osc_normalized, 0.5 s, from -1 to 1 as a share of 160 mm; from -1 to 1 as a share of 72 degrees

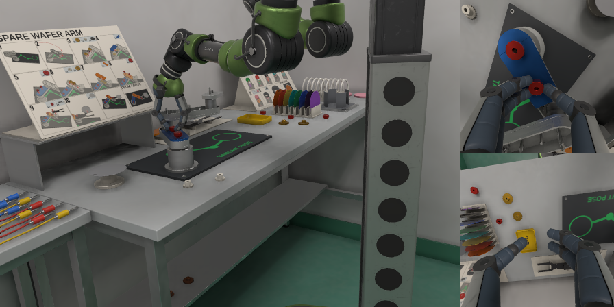R 259 -462 229, 0 0 -100, 37 93 0, 32, tips 0 -25 145, 12 24 147, -12 24 147. L 478 -39 113, -2 1 -100, 100 2 -2, 15, tips 0 17 145, 12 -16 146, -12 -15 147. Base. Camera -12 1098 403, 26 -92 -30, -97 -25 -6

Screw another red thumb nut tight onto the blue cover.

[0.000, 0.000, 0.000, 0.000, 0.000, 0.000, 0.51, 0.000, 0.000, 0.000, 0.000, 0.000, 0.000, 0.000, 0.000, 0.000, 0.003, -0.005, -0.002, 0.000, -0.002, -0.157, 0.99, 0.000, 0.000, 0.000, 0.000, 0.000, 0.000, 0.000, 0.000, 0.000, 0.000, 0.000, 0.000]
